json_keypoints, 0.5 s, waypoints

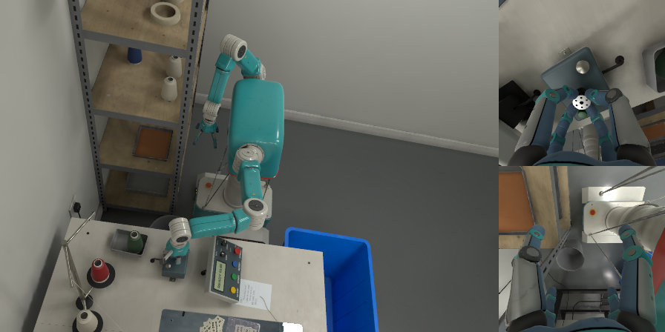R 250 12 779, 0 0 -100, -70 71 0, 126, tips 0 -73 123, 72 0 123, 0 72 123, -72 0 123. L 300 699 884, -1 0 -100, 97 26 -1, 19, tips 0 15 122, 16 0 122, 0 -17 123, -16 0 122. Camera 303 1365 2443, -14 -59 -80, -98 -5 20
{"right": {"points": [249.5, 12.1, 898.6, 300.9, -40.2, 778.8, 198.1, 63.7, 778.5], "thumb": [0.0, -72.5, 123.2], "index": [72.4, 0.0, 123.3], "middle": [0.0, 72.4, 123.3], "ring": [-72.4, 0.0, 123.3]}, "left": {"points": [301.4, 698.9, 1004.0, 319.0, 704.3, 883.8, 281.7, 694.3, 884.1], "thumb": [0.0, 15.5, 122.4], "index": [16.1, 0.0, 122.2], "middle": [0.0, -16.5, 122.6], "ring": [-16.1, 0.0, 122.3]}}

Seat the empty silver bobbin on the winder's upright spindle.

{"right": {"points": [249.8, 12.1, 898.6, 301.1, -40.2, 778.7, 198.4, 63.6, 778.4]}, "left": {"points": [300.7, 699.4, 991.9, 311.3, 702.9, 871.8, 288.0, 696.7, 872.0], "thumb": [0.0, -0.8, 113.2], "index": [-6.1, 0.0, 108.9], "middle": [0.0, 7.8, 108.2], "ring": [6.3, 0.0, 108.9]}}
